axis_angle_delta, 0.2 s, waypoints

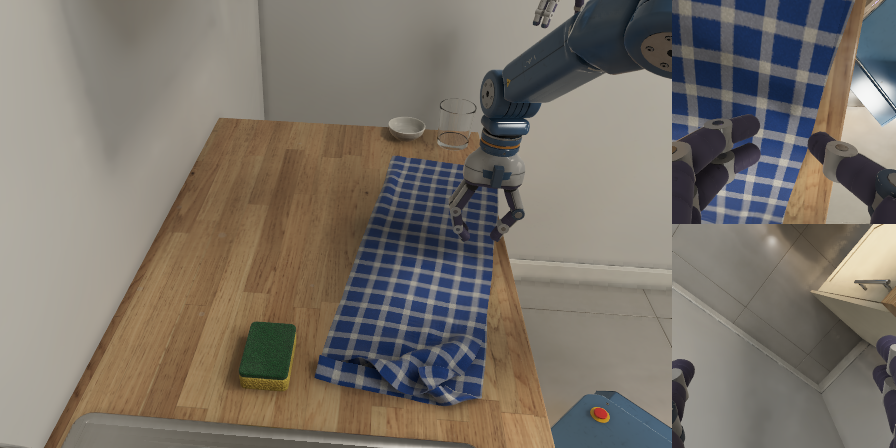R 693 -256 228, -2 7 -100, 5 100 7, 126, tips 0 -75 146, 12 74 147, -12 74 147. L 411 353 60, -5 9 -99, -73 -68 -3, 34, tips 0 26 146, 12 -25 147, -12 -25 147. Camera -14 1048 646, 60 -53 -60, -65 -76 2

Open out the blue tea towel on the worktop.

right position: 0.1 0.0 0.0; thumb: 0.0 0.0 0.0; index: 0.0 0.0 0.0; middle: 0.0 0.0 0.0
left position: 0.1 0.1 -2.9; rotation: 0.12 0.99 0.02 0.1; thumb: 0.0 0.0 0.0; index: 0.0 0.0 0.0; middle: 0.0 0.0 0.0
